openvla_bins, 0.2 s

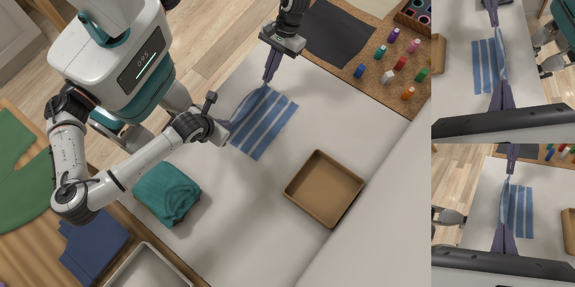R 35 -57 1058, 40 -7 92, 77 58 -29, 2. L 167 -214 1102, -18 63 76, -77 -57 29, 2. Base. Camera 1065, -10 -35 -93

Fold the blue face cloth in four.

130 129 126 127 128 127 4 130 129 126 127 128 127 5 128 128 128
